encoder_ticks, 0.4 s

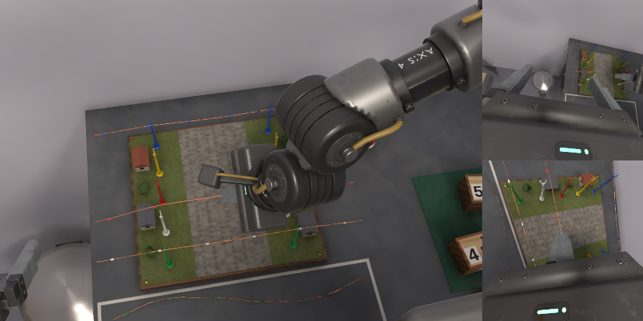R joints 74 -17 -109 86 -57 -39 -85, 418 193 950, 36 35 -87, 93 -5 36, 0. L joints 15 118 -80 143 26 -20 -101, 327 488 1125, 74 -8 -67, -10 -99 1, 110. Torso joints 887. Camera 101 256 1675, 45 -11 -88, -22 -98 1
2894,1852,811,3030,1404,1605,1079,0,2215,3385,1133,3674,2348,1816,902,110,887

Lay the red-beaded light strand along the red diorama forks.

2912,1867,811,2963,1450,1661,1000,2,2215,3385,1132,3675,2349,1817,901,110,887
